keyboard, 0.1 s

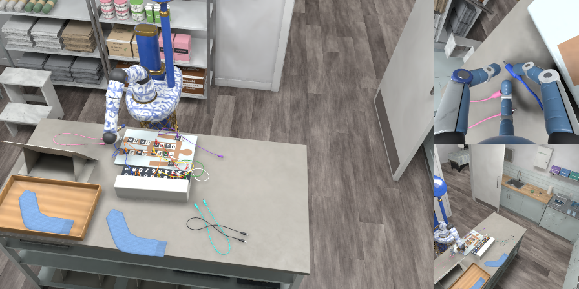R -602 1771 1562, -19 70 68, 20 71 -68, 24, tips 0 -20 146, 17 10 147, -18 10 147. Base. Camera 1796, 1 76 65, 100 -1 0

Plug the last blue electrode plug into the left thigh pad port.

> f4 x1
